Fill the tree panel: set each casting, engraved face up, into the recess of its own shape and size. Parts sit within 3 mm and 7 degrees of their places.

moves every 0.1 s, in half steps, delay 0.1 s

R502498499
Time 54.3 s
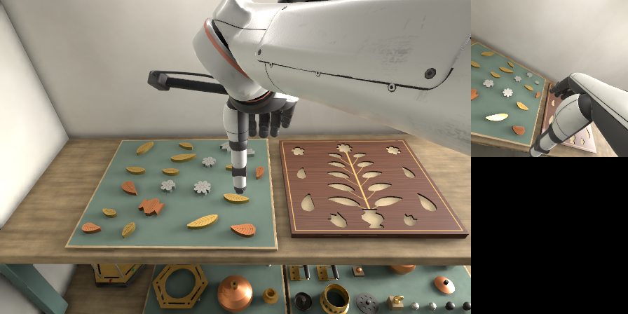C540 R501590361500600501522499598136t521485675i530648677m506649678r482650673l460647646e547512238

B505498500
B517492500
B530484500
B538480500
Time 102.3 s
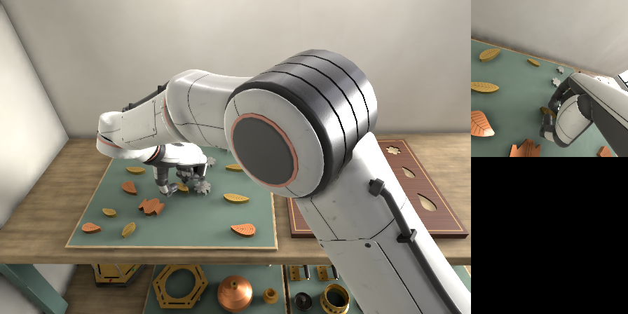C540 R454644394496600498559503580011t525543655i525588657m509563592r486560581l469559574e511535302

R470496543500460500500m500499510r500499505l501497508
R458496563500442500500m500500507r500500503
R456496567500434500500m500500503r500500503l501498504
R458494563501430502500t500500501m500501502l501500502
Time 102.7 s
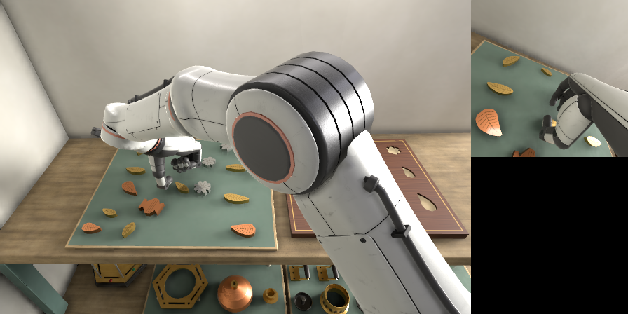C540 R447643404499600497529504596015t524541654i524593656m509561604r486557588l469556582e511538307

R465496552501434504500r500500503l501500502
R471494545501438504500r500500503
R475494537501442504500m500500501r500500503
R482494529502446506500r500500503
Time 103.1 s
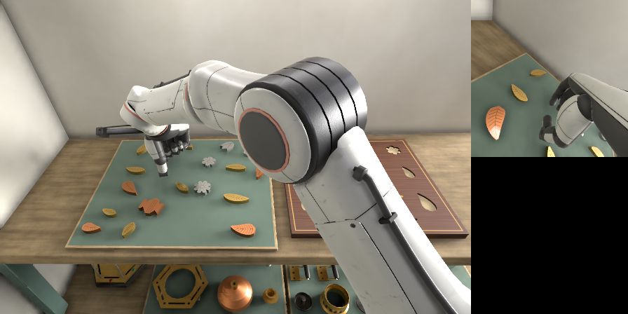C540 R439643415501600495481505598015t524541655i524593657m509562605r486557592l470555584e513541313

R487494523504452505500
R491494517502458503500
R491494512501460504500
R493496510499458506500
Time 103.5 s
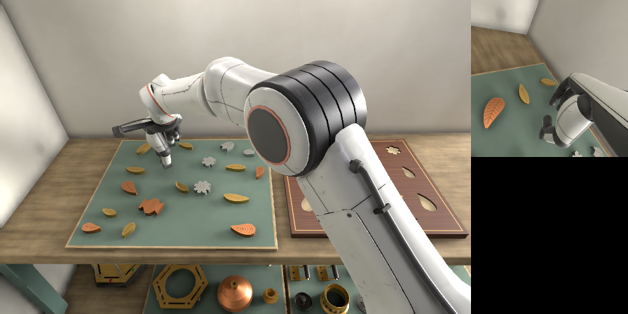C540 R436642420502600497448504585015t524541655i524593657m509562605r486557594l470555584e515544318

R495498506500456503500
R497496502500454503500
R500496500498450504500
R503496498499446506500
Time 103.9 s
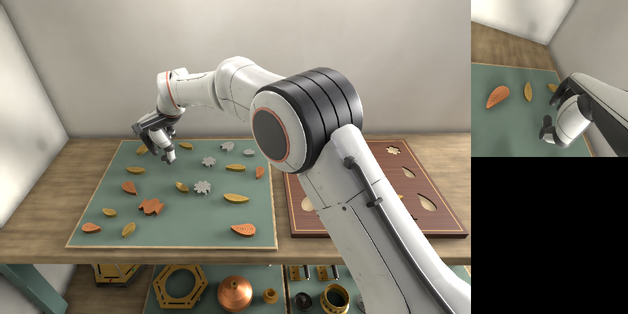C540 R435642422503600498422503563015t524541655i524593657m509562605r486557594l470555584e517549324

R505498491498440504500
R509496483500436503500
R516496475498432504500
R520496470497432502500
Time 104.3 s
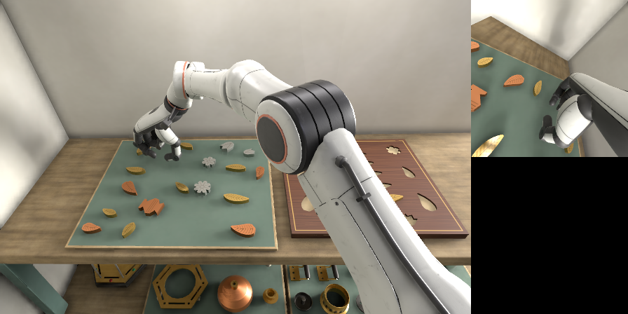C540 R437642420503600501402502522015t524541655i524593657m509562605r486557594l470555584e518556330

R528500464497432502500
R530500454497432502500
R537498446496432501500
R540498441497432500500
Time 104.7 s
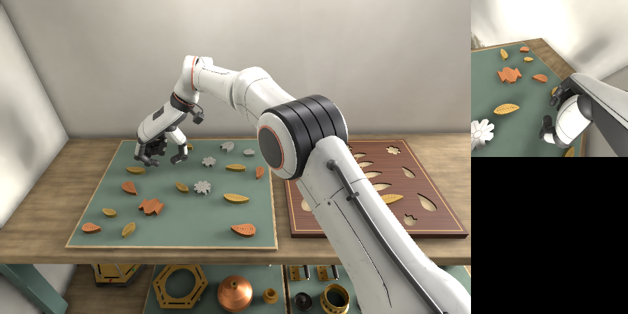C540 R442643412501600503404501470015t524541655i524593657m509562605r486557594l470555584e519564334

R544498439496436498500
R542496437494442499500
R537498444494452499500
R532500450496460498500
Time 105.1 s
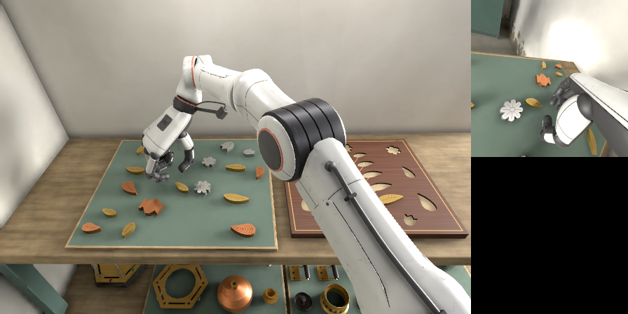C540 R450643400499600503428501431015t524541655i524593657m509562605r486557594l470555584e519562333

R524500462495472496500
R516500472495482496500
R511500484
R505498491498498497500
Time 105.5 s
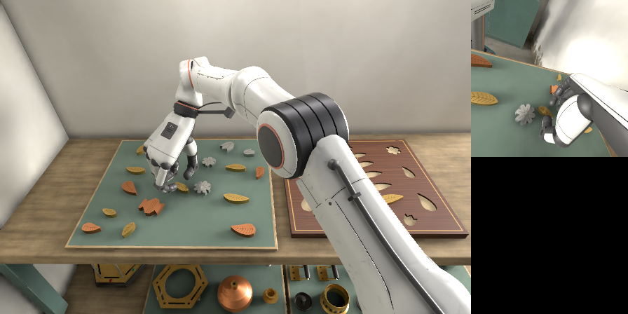C540 R455643393499600502442501419015t524541655i524593657m509562605r486557594l470555584e518560332

hold
hold
R502498499500500500500
hold
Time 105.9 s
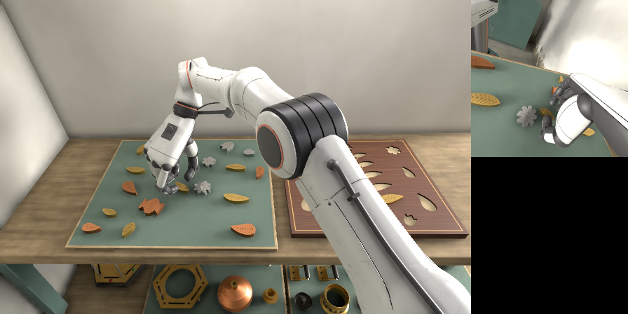C540 R455643393500600501442501418015t524541655i524593657m509562605r486557594l470555584e518561332

hold
R502510496500504500500t500501500i500498500
R501520494500508500500t500505500i500495500
R501516494500506500500
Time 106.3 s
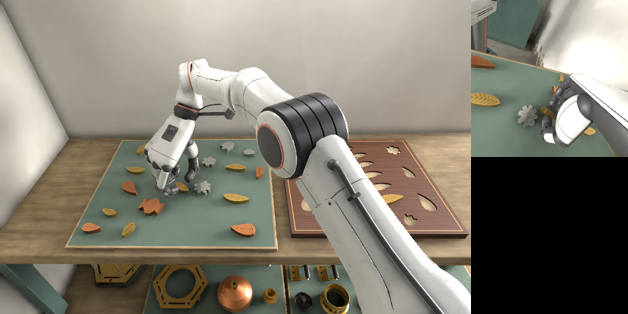C540 R455646392500600501440501420013t524542655i524591657m509562605r486557594l470555584e518560332

Ri501495500
Rt500502500i501495500
Rt500502500i501495500
Rt500502500i500495500
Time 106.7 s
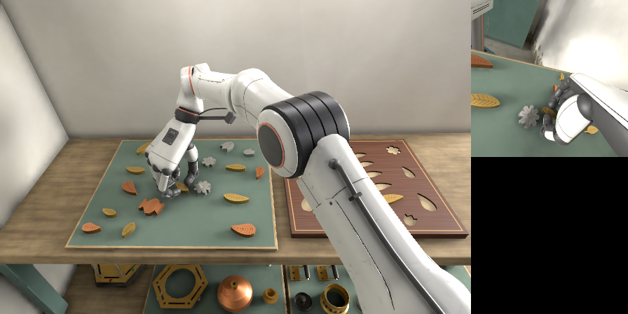C540 R455647392500600501439501421005t524547655i526585657m509562605r486557594l470555584e518560332

Rt500503500i500495500
Rt500499499i500499499
Rt501503498i501497498m500500499r500500498l500500499
Rm500500496r500500496l500501497
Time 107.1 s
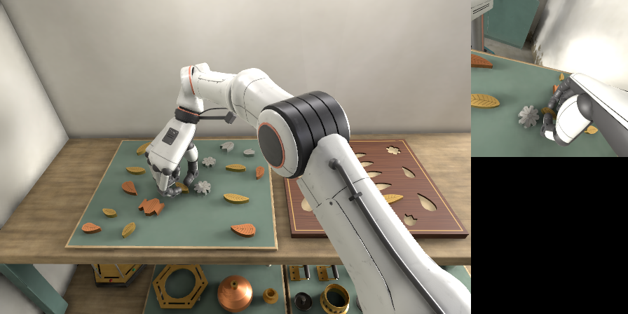C540 R455646392500600501439501421004t524547655i526583656m509562605r486557594l470555584e518560332

Rt501505499i501496499r500500496
R502492499t500505498i500495498m500500495r500500496l501501496
R502486499t500506498m500500496r500500496l501501497
R502476499t501507497i501494497m500500496r500501496l500501497
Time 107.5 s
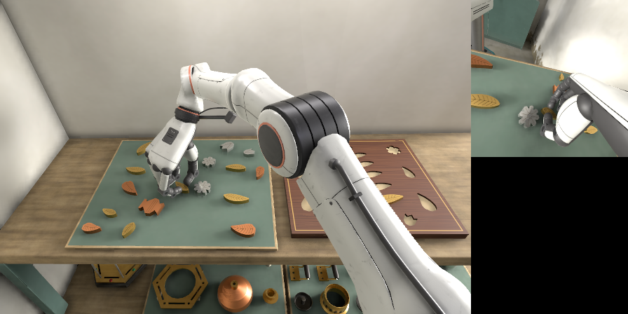C540 R455645392500600501439501421004t524547655i525583657m509562599r486557588l470557579e518559332

R502470499i501493497m500500496r500501497l500501497
R500476497t501508497i501492497m500500496r499501497l500501497
hold
Rt501509496i502491496m500501497r500501497l500500498
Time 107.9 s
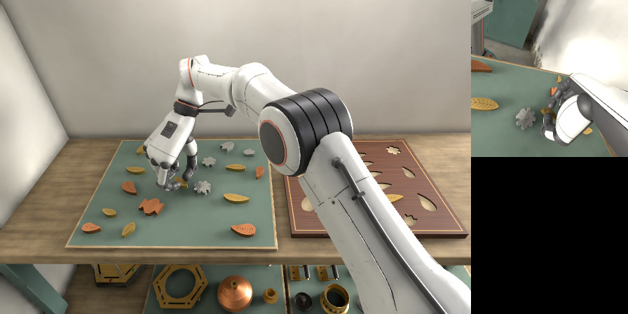C540 R455641392500600501439501421004t524547655i525582657m509562594r486558584l469558576e519558331

hold
R504496499500502500500t501512495i502490495m500501497r500501497l500501498
R520490507500510500500
R545484519500522500500m500501497r499502498l500501498
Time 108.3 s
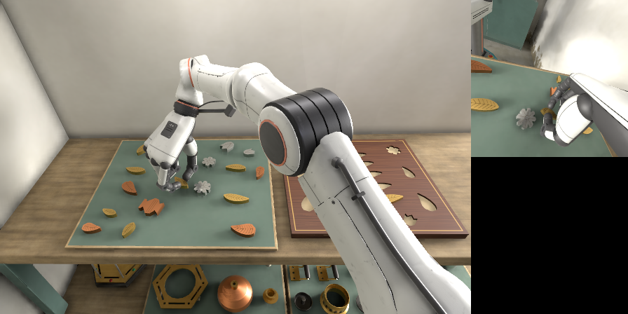C540 R456641393501600501437501423004t524547655i526582657m509563591r486559581l469559574e520557331

R578480533500538500500
R606482542500552500500
R622484547498560501500
R625486545498562501500
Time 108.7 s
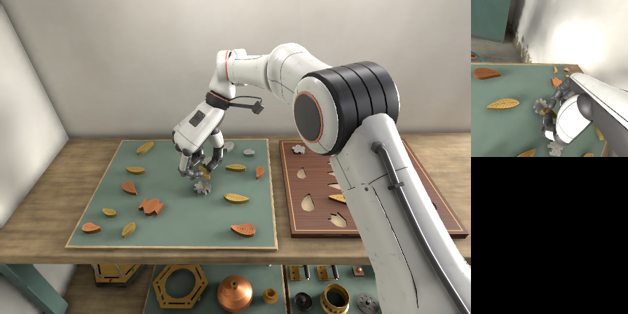C540 R477638402501600500414500450004t524547655i526582657m509564589r485561580l468559573e534545329

R630486541500564500500
R628488535502562499500
R627490531502560499500
R630490528502562499500
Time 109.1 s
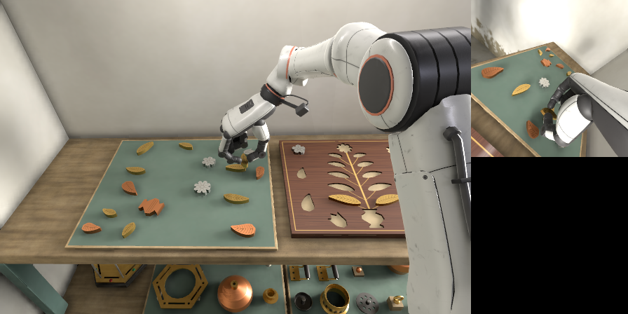C540 R505636410500600498400500496004t524547655i526582657m509564589r485561580l468559573e549535322

R630492524502562499500
R633494519502562499500
R631498513502560499500
R634498510500562497500
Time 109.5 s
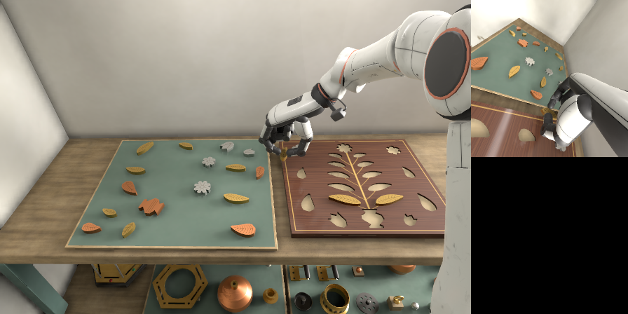C540 R534635415498600498409499542004t524547655i526582657m509564589r485561580l468559573e560528313

R632500507500562497500
R632502504500560497500
R626504499502556496500
R615504495502552496500
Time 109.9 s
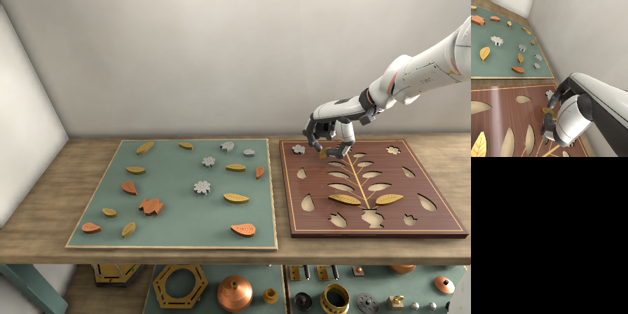C540 R562636415497600498437499578004t524547655i526582657m509564589r485561580l468559573e567524306

R601506493500546497500
R581508493500536497500
R566510494502530496500
R551510494502522496500
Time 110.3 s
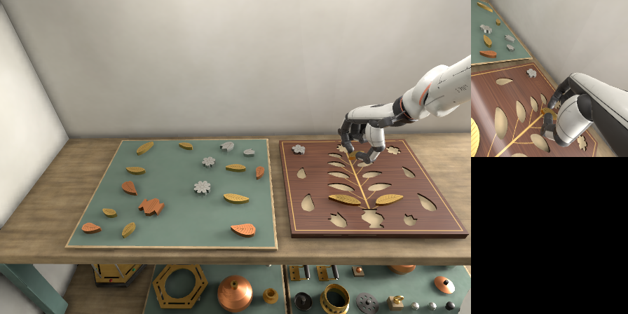C540 R582638414496600500464499593004t524547655i526582657m509564589r485561580l468559573e570522302

R532512496500514497500
R518512497500508497500
R506508498
hold
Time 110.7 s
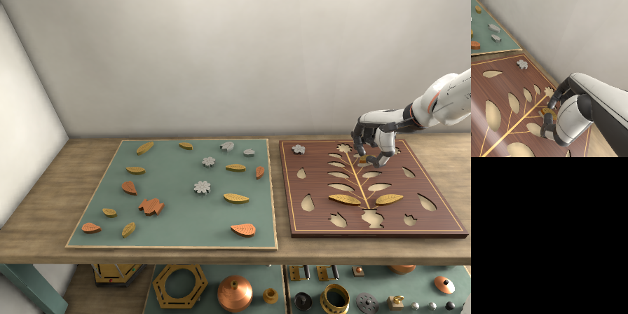C540 R587641413497600500471499596004t524547655i526582657m509564589r485561580l468559573e571522302

R500498500
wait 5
R499498498
hold
hold
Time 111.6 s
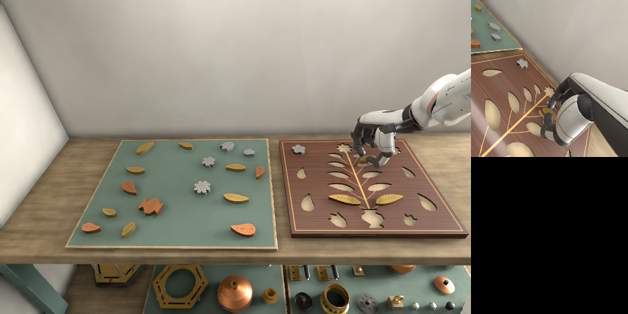C540 R586641414498600500470499596004t524547655i526582657m509564589r485561580l468559573e571522302

hold
R500504497500504503500
R500512497501506504500
R502514499
R499510498500502500500
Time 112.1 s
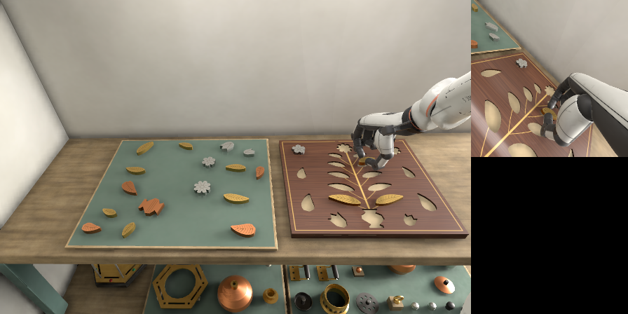C540 R586644414496600500473498596004t524547655i526582657m509564589r485561580l468559573e572523303

R499506498
hold
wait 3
R500500497t501506497i501494497
Rt499500500i500499500
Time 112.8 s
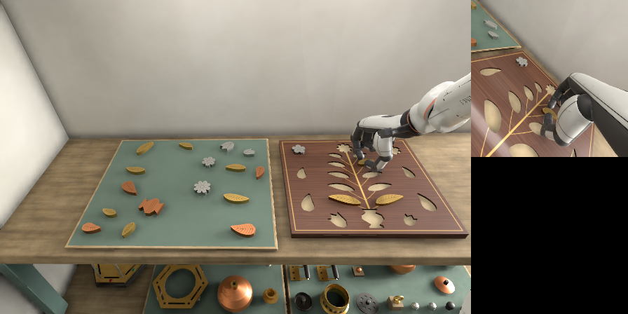C540 R586645414496600500474499596004t524547655i526582657m509564589r485561580l468559573e572523303

R500500500t500499500i500501500
R500498500t500498500i500502500
R499490498t501497500i500503500
R498480497t500496500i499505500m500499502r500499501l500499501
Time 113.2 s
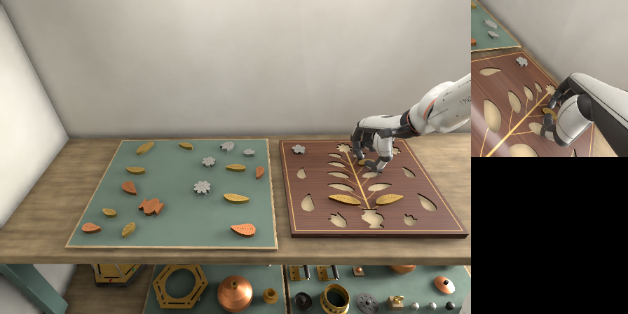C540 R586645414496600500474499596006t524546655i526583658m509564589r485561580l468559573e572523303

R486476501t500492499i499510499m500499508r500499502l501497504
R466480506t500494499i499509499m500499508r500497509l502496505
R430484511499502498500t500497499m500500509r500500507l501498507
R398484515m499499508r500499504
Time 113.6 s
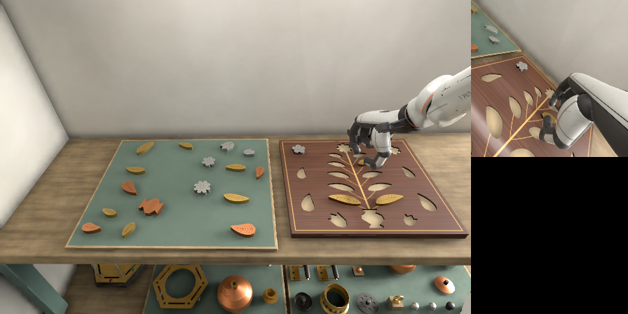C540 R581640415496600500474499597018t524539654i525593657m509563597r486558586l469556577e568521301

R381484519500504497500t500501500m499499507r500500503l501500503
R383488519r500500503l501500502
R383492519502502499500m500500502r500500503l501500502
R383492519502502499500r500500503l500500503
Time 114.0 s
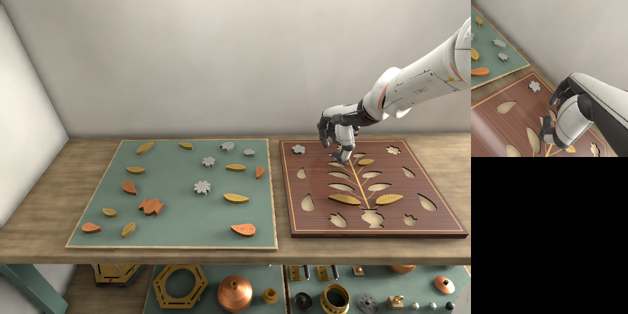C540 R556638419498600500476500597017t524539654i525595657m508561605r486559591l470556582e559520301

R383494519502502499500r500499502
R389498517500502500500r500499502
R394502516500502500500
R395502518l501500500
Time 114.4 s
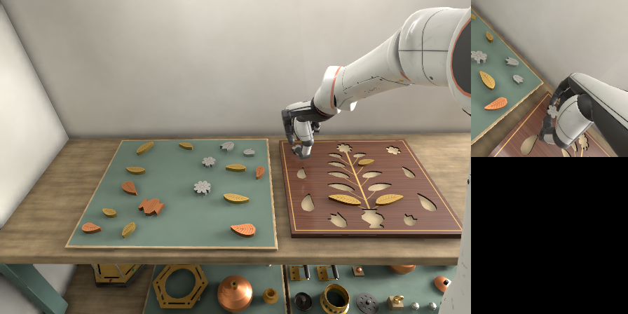C540 R531638424500600499477501597017t524539654i525595657m509561605r486558593l469555584e551522305

R404504516501502502500
R414508513501502502500
R426512509
R442512507
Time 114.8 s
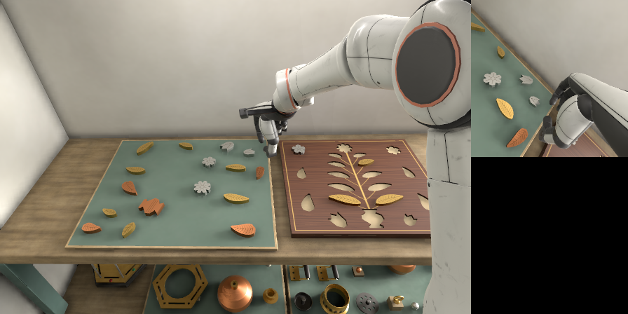C540 R510640428500600499478501598017t524539654i525595657m509561605r486557594l470555584e543526310

R458514505
R475514504
R488510501
hold
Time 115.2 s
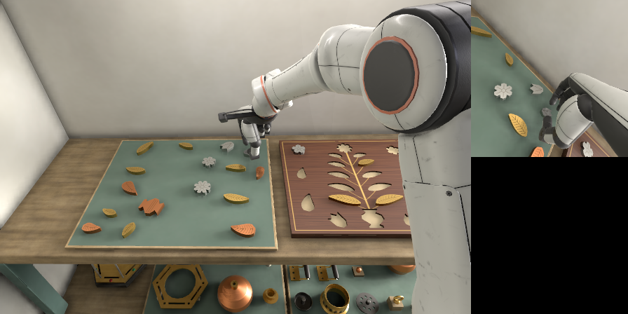C540 R502643430500600499478500598017t524539654i525595657m509561605r486557594l470555584e540528312

hold
hold
hold
hold
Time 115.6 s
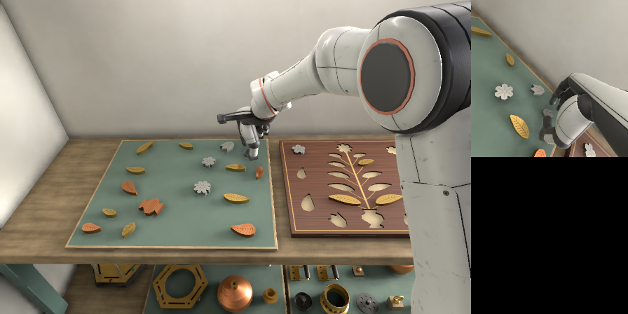C540 R501643430499600500478500598017t524539654i525595657m509561605r486557594l470555584e540528312

hold
R503496498
hold
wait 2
R500508497502500499500t500504500i500495500
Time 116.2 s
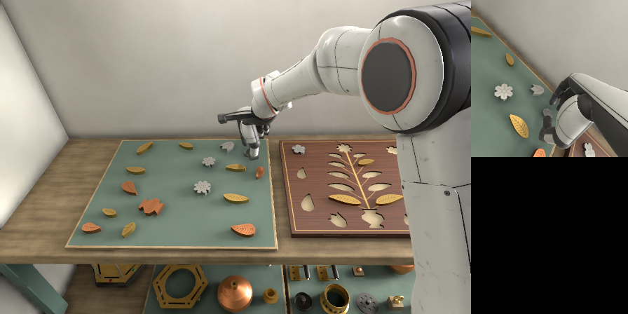C540 R502643429499600500478500598017t524539654i525595657m509561605r486557594l470555584e541528312

R500518497
R500514497t500504500i500495500
Ri500495500
Ri500495500
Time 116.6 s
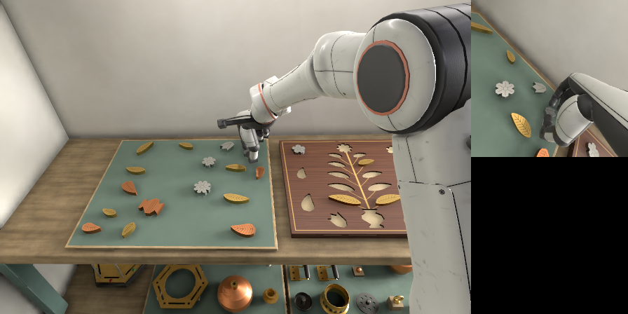C540 R502646429500600500478500598010t524544654i525589657m509561605r486557594l470555584e540529313

Rt501502500i501494500
Rt500503500i501494499
Rt500504500i501494499
Rt500501500i500498499
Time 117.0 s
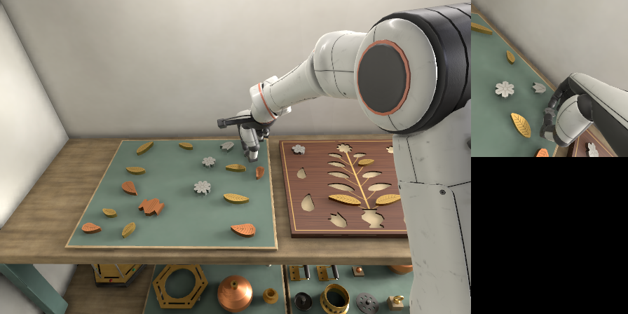C540 R502646429500600500478500598006t524545655i525584657m509561605r486557594l470555584e540529313

Rt501505498i501494497m500500497r500500497l500500498
Rt502509495i502490494m500500495r500500496l501500496
Rt502511495i502489494r500500496l501501496
R502492499t501512495i502488495m500500495r500500496l501501496
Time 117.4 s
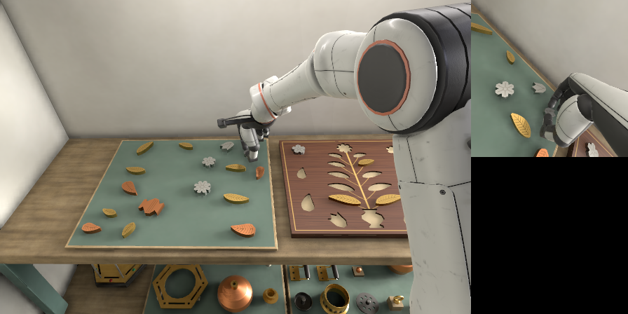C540 R502646429500600500478500598006t525545655i526584657m509561601r486557590l470556581e540529313

R502486499m500500496r500500496l501501496
R502474499m500500496r500501496
R502470499i502488494m500500496r500501496l500501497
R502478499m500500496r500501496l500501497
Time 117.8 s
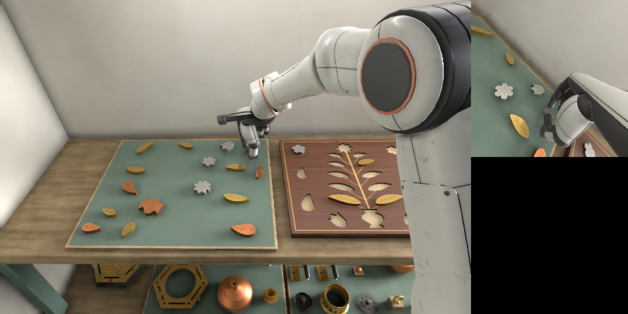C540 R502642430500600501478499598006t524545655i526584658m509561596r486558585l470557577e541528311

Rm500500496r500501496l500501497
Rm500501496r499501497l500501497
hold
R505496496m500502498r499502498l500501499
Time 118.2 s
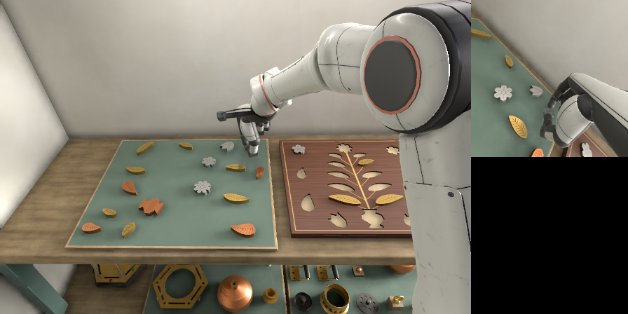C540 R502641429500600500479500598007t524545655i526584658m509562590r486559581l469559573e541528311

R521490484
R540484470500496500500
R563480454501494502500
R579484445500492500500
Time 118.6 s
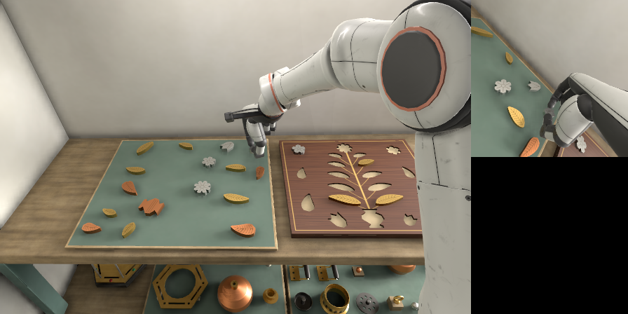C540 R510639424500600501476499597007t524545655i526584658m509564589r485560580l469559572e545523305

R579486445498492501500
R571488448498490501500
R571488451497490500500
R572490450497490500500
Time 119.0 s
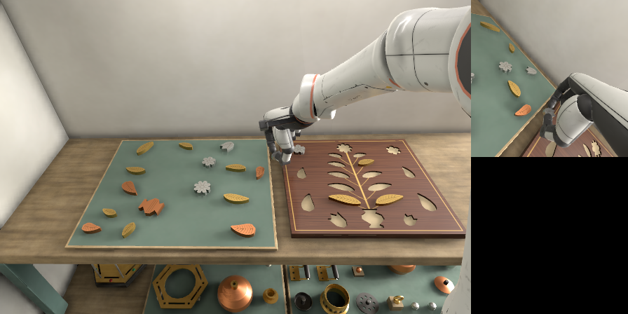C540 R526636412500600501470499595007t524545655i526584658m509564589r485560580l469559572e552518295

R579492445497488500500
R588492437497484500500
R596494431498482501500
R605496427498480501500
